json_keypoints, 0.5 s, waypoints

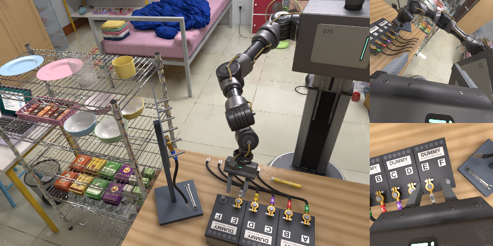R 742 -215 154, 46 1 -89, 12 -99 5, 46. L 374 131 538, 10 -86 -50, -88 -31 36, 110. Camera 1322 -12 1001, -64 -43 -64, -48 87 -11
{"right": {"points": [687.7, -215.5, 260.8, 738.6, -182.0, 152.3, 746.2, -247.6, 155.8]}, "left": {"points": [361.3, 233.9, 597.9, 316.5, 110.5, 560.8, 430.8, 151.4, 514.3]}}

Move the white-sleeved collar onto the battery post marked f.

{"right": {"points": [690.8, -214.0, 244.7, 731.7, -174.0, 134.2, 741.6, -239.3, 133.9]}, "left": {"points": [361.4, 234.1, 597.8, 316.5, 110.6, 560.8, 430.9, 151.4, 514.3]}}
